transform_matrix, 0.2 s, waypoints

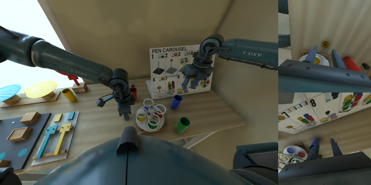R 444 -298 135, 1 0 -100, 1 -100 0, 38. L 353 37 66, 0 -1 -100, 99 12 0, 48. Base. Head -5 47. Camera 109 -7 471, 68 -6 -73, -9 -100 0
right matrix: 1.000 0.005 0.010 0.444 0.005 -1.000 0.005 -0.298 0.010 -0.004 -1.000 0.135; gripper: 0.038
left matrix: -0.117 0.993 0.003 0.353 0.993 0.117 -0.006 0.037 -0.006 0.002 -1.000 0.066; gripper: 0.048
base: 0.000 0.000 0.000
head: -0.086 0.820

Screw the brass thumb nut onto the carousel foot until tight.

left matrix: -0.117 0.993 0.003 0.354 0.993 0.117 -0.006 0.037 -0.006 0.002 -1.000 0.054
head: -0.084 0.819
